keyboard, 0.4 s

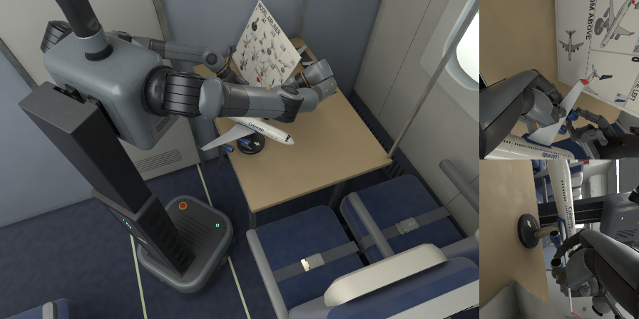R 65 968 901, -61 72 34, -64 -19 -74, 2, tips 17 39 121, 26 71 124, 6 45 64, -14 43 56. L 2 958 934, 83 16 -54, 8 -98 -16, 0, tips 17 -40 122, 24 -54 124, 6 -54 124, -14 -43 56. Base. Camera 1939, -5 84 55, 100 6 0

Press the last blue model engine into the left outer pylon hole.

R> a6 w4 x2 L> thumb 1 -1 -1 index 0 1 -1
